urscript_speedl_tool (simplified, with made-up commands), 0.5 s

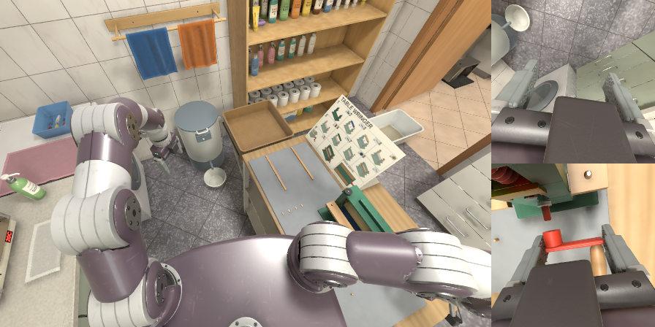R 569 845 79, -14 93 34, 92 0 39, 77. L -294 680 472, 0 100 1, -32 1 -95, 94. Base. Camera 1810, 0 83 56, 100 0 0

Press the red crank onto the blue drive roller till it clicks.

right: speedl(in_tool([0.024, -0.002, 0.017, 0.02, 0.09, 0.01]), a=5)
right: rq_move(73)
left: speedl(in_tool([0.000, 0.000, 0.000, 0.00, 0.00, 0.00]), a=5)
left: rq_move(1)
set_base([0.000, 0.000, 0.000])
